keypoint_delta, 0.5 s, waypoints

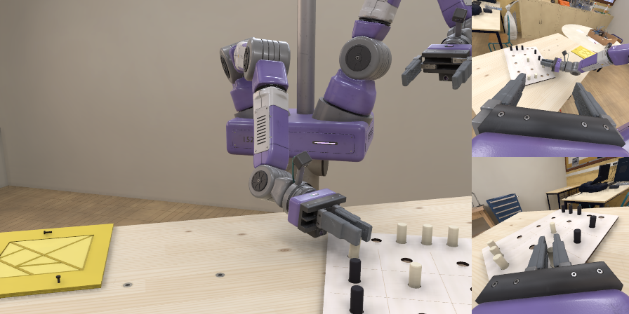R 194 303 731, 58 15 -80, -81 0 -58, 16. L 406 77 1010, -63 40 -66, -73 -2 68, 94. Camera 358, -1 23 97, 100 2 0

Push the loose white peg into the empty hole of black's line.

R499504501496501498504501503 L500500500
